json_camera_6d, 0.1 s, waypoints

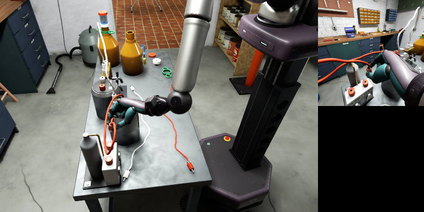R -153 60 719, -64 73 22, -67 -68 31, 3, tips 15 33 124, 16 59 125, 7 44 63, -10 42 56, -22 42 51. Base. Camera 726, 0 -76 -65
{"arm": {"position": [-0.153, 0.060, 0.719], "rotation": [-0.375, -0.049, -0.926, -0.666, -0.680, 0.306], "gripper": 0.003, "thumb": [0.015, 0.033, 0.124], "index": [0.016, 0.059, 0.125], "middle": [0.007, 0.044, 0.063], "ring": [-0.010, 0.042, 0.056], "little": [-0.022, 0.042, 0.051]}, "base": [0.000, 0.000, 0.000]}

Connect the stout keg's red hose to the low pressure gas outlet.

{"arm": {"position": [-0.169, 0.087, 0.726], "rotation": [-0.534, -0.074, -0.842, -0.709, -0.505, 0.493], "gripper": 0.000, "thumb": [0.019, 0.066, 0.108], "index": [0.023, 0.027, 0.108], "middle": [0.007, 0.044, 0.063], "ring": [-0.011, 0.042, 0.056], "little": [-0.022, 0.042, 0.050]}, "base": [-0.001, 0.001, 0.000]}
